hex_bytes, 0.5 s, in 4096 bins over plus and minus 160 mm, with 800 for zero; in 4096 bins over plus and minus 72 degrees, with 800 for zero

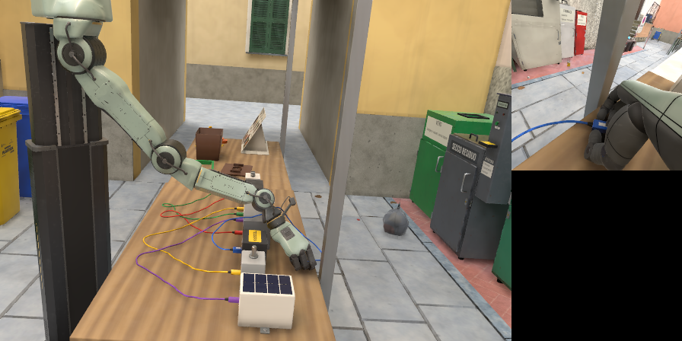R 215 699 1230, 37 91 17, 46 -1 -89, 10, tips 22 36 128, 23 78 130, 8 52 89, -14 48 80. Base. Camera 697, 2 29 96, 100 -7 0

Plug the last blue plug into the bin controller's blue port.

7F67FD802800800800F8A8038437F980D7A5801800800800800800800800800800
